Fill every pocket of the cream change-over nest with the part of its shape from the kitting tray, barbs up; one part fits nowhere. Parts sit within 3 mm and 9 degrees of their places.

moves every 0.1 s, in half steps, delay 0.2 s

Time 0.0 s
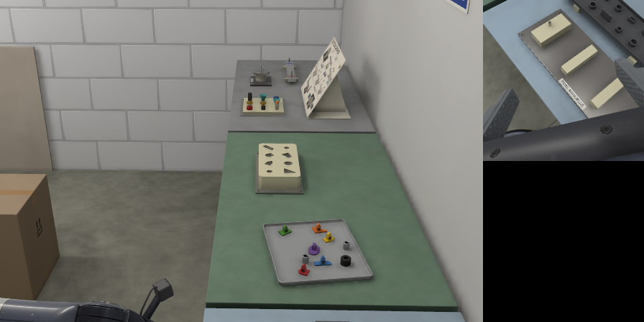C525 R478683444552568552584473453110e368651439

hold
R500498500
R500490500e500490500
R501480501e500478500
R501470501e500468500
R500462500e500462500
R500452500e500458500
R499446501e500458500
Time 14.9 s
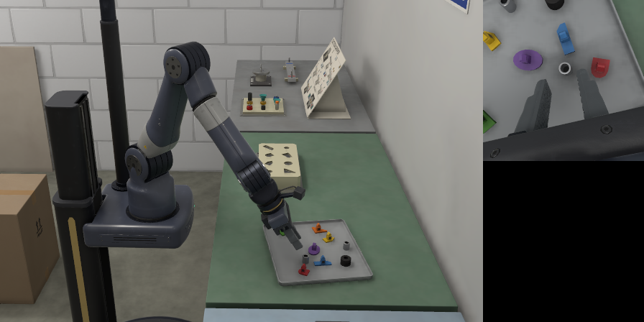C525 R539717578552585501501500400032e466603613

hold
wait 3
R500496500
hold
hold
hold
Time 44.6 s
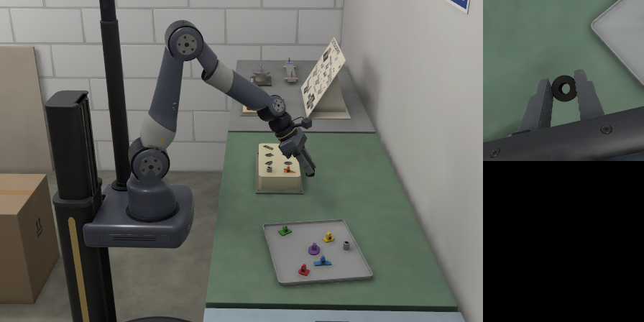C525 R556699657556581485472502404027e461597649

R476506602502482500500
R476508602502482502500
R476512600500482502500
R476518596500482500500
R477528586500484502500
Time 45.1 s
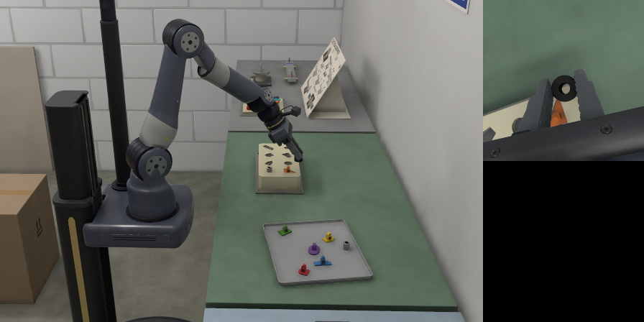C525 R550701686558582495489502401027e460598657

R481534568498488502500
R489536544498492502500
R492534522
R496526508
R496516502
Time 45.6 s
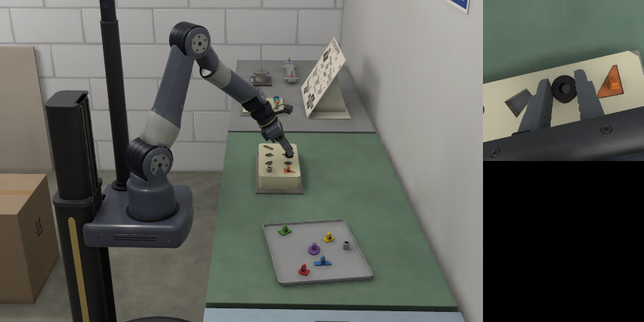C525 R545709707557582500502499400027e465602668

R498508498
hold
hold
hold
hold
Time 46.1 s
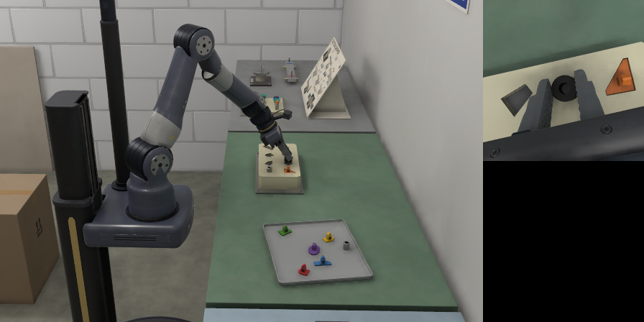C525 R545713709556583501502500400027e467604670

hold
R500498496
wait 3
R498500498
R498502498
R500504498
R500506500
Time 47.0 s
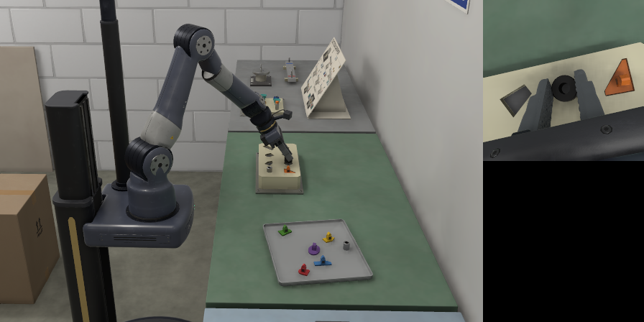C525 R545713709556583501502500400027e467604670

R500506500
R498506498
R498508496
R498508498
R500506498
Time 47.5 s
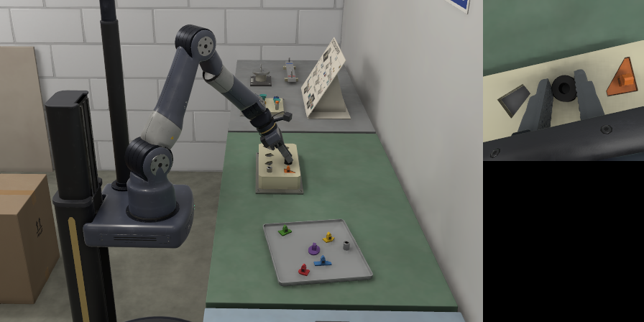C525 R545715709556583501502500400027e468605671

R500502498
hold
hold
R498500498500500500513
hold
hold
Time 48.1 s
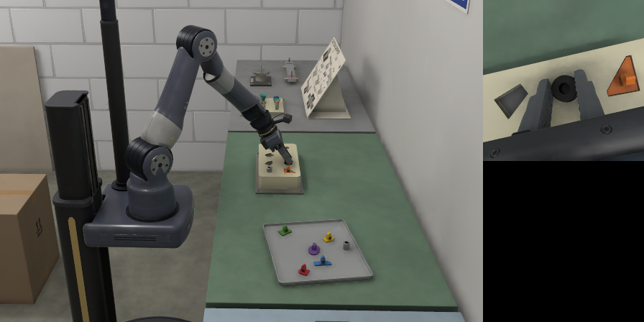C525 R545717709556583501502500400027e469605672

hold
hold
hold
R500490496
R500478494500498498500
R504464484502496496500
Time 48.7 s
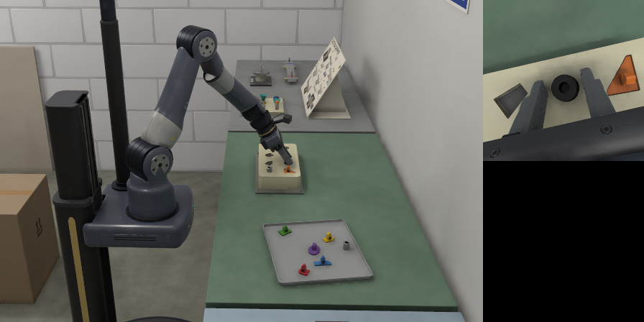C525 R545717709556583501502500400040e469605672

R506456470502494492497
R509452448502492488500
R513454428502490486500
R515464414502488486500
R512474406500490486500
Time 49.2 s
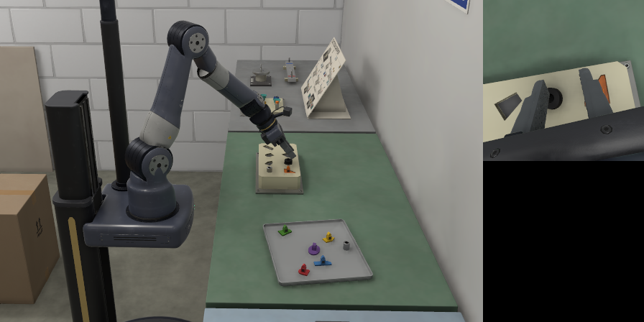C525 R546706700562578505508501400037e463600664

R512482400500492488500
R510486400500494492496
R512490400498494494500
R512492402498496494496
R509496424498498496500
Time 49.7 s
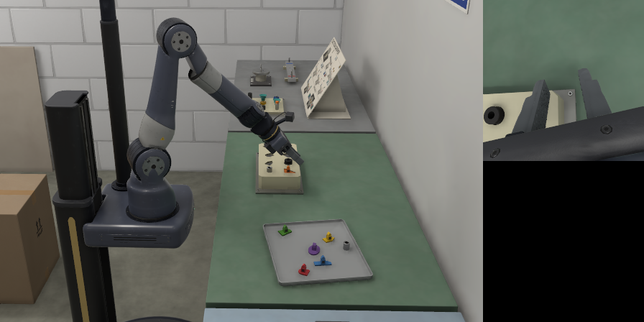C525 R550700673569571511516499401033e456596650

R507496446
R507498456500498500500
R505498456
R505500446
R509500426498498502500
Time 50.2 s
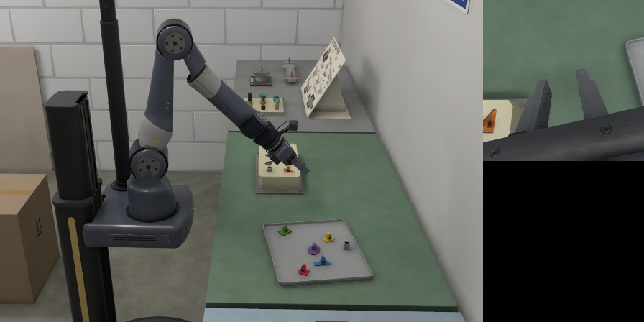C525 R552700656571569512519498402031e456595644

R512504408498494504497
R514508400498494506500
R514514400496494506500
R514518402496492508500
R514524404496490510500
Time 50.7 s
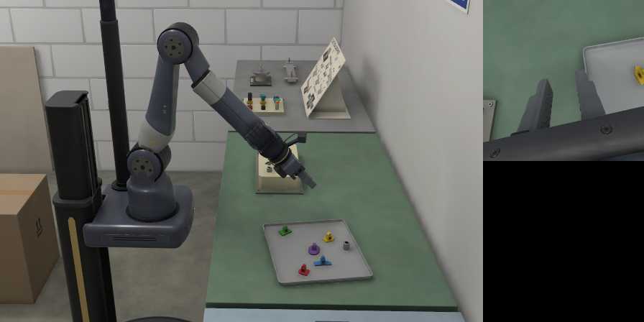C525 R555701632568572514523497403028e459596637

R515534408496488514500
R515542420498486516497
R513546436498484516500
R509544454498486514500
R506534472498490510500
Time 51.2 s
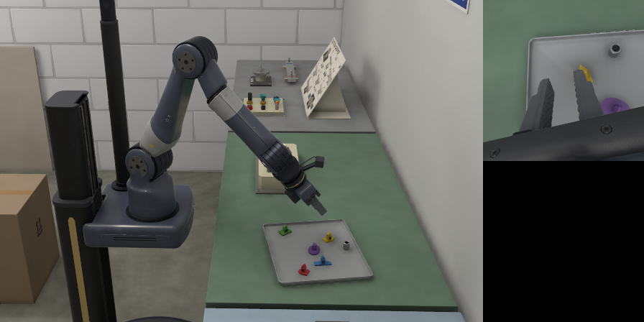C525 R558710608556580520535498406025e471602623

R502522488498492506500
R500508496
hold
hold
hold
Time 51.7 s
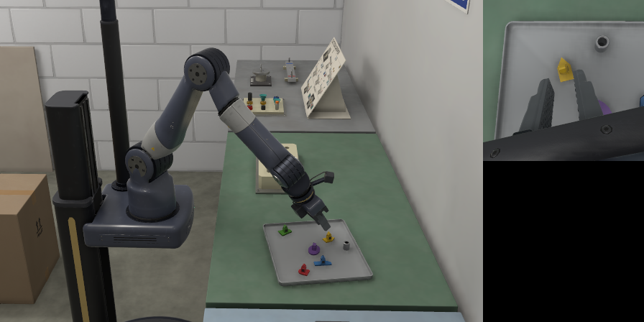C525 R560717602549584523542500409025e478608617

hold
hold
R500500502
R500500504
hold
R498498500
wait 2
R504504502
R512512506500502500500
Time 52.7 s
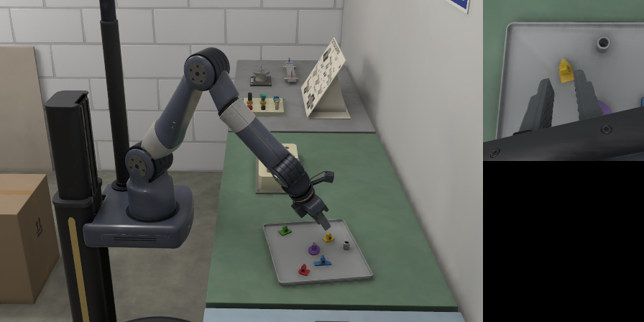C525 R560717603549584523542500409025e478608617

R518524510
R522534514
R520534512
R512530506500502500500
R504520502
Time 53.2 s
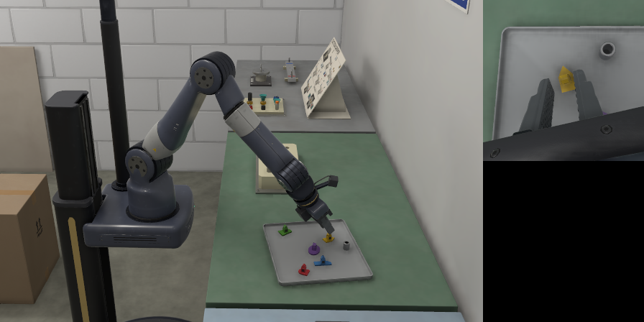C525 R564722605549584522542500409025e483611617

R500510502
R498504500
hold
hold
R498498500500500500475
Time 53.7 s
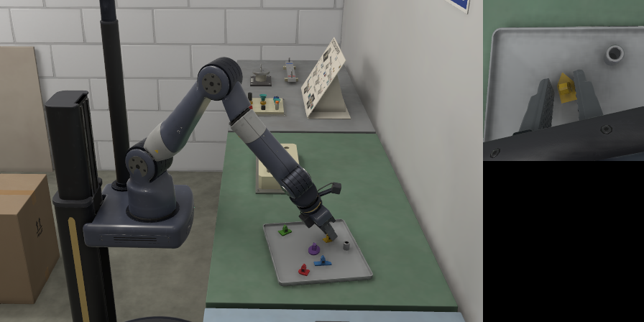C525 R566727606549584522541500409025e487614616

hold
hold
hold
hold
hold
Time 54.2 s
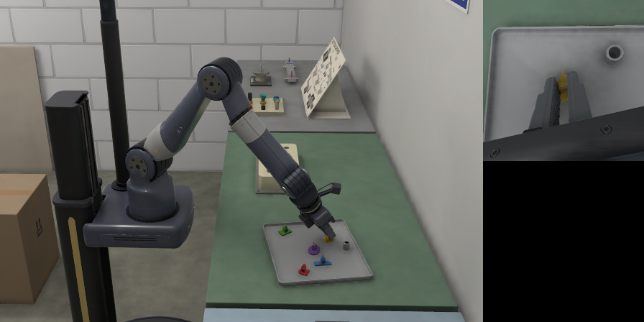C525 R566727606549584522541500409011e487614616

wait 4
R498490500
R498478500
R496460506498500498500
R494442518498498496500
R487434536498498496500
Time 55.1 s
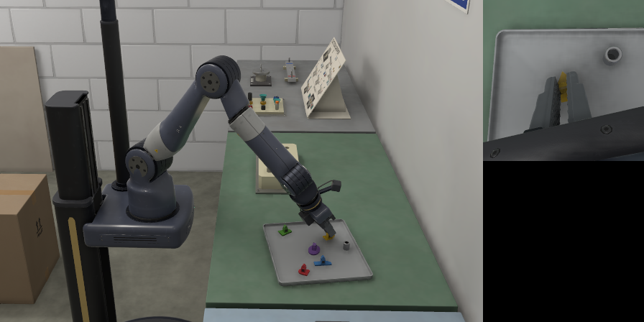C525 R566724606549584522541500409011e486613617

R479434552498496494500
R473440570498494494500
R469450585500492498500
R465462591500488498500
R463472593500486498500
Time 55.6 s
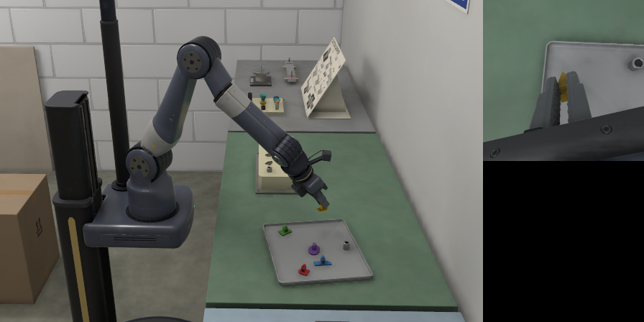C525 R561708620552582522544496410011e473603626

R462476597502486500500
R462480599502486500500
R462486599500484500500
R462490599500482500500
R462492599502480500500
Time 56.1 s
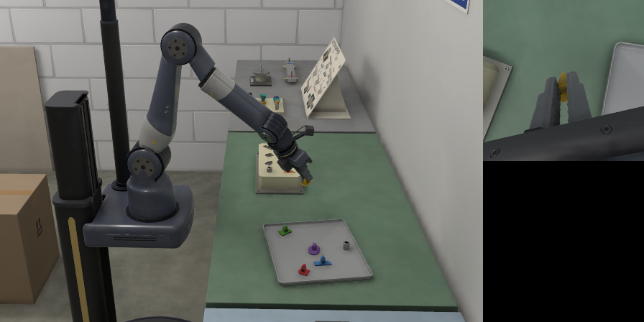C525 R551701647550582528555495416011e461596637

R460492599502480500500
R460496599502480502500
R460500601502480502500
R462502599502480502500
R462506599502478502500
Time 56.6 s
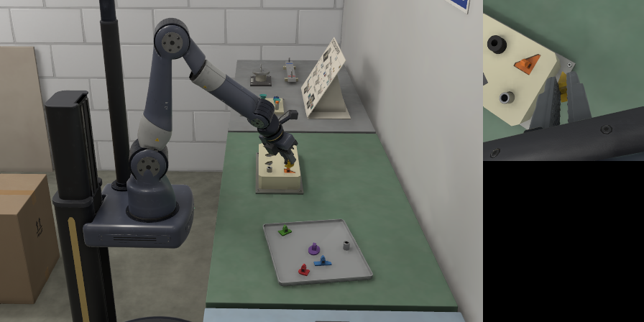C525 R541699675544582537569496428011e454594644

R460512597502478502500
R462518595500480504500
R465528581500484506500
R473536564500486506500
R481538542500490504500
